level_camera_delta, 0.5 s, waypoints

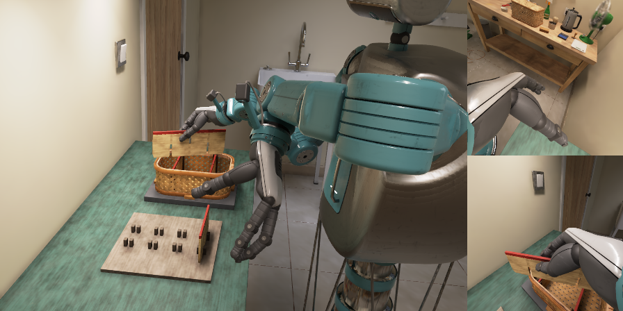R -117 414 1100, -68 71 -17, -27 -3 96, 0, tips 15 37 125, 21 52 126, 4 54 125. L -1 325 520, -75 62 -24, -56 -38 74, 96, tips 15 12 123, 21 -106 124, 4 -106 125. Base. Camera 623, 3 39 92, 100 -7 0

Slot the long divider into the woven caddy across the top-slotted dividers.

R509513564501536501499t502514495i499490496m500496498 L500500500 B500500500
